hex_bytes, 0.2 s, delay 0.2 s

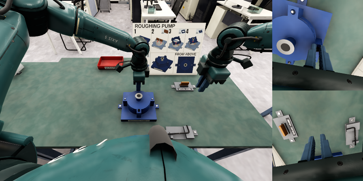R 271 341 318, 0 100 0, 0 0 -100, 14. L 11 406 378, 0 100 -1, -2 1 100, 9. Base. Head 10 49. Camera 487, 0 75 66, 100 0 0

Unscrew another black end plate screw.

800800800800800800DED800800800800801843CCB800800800800800
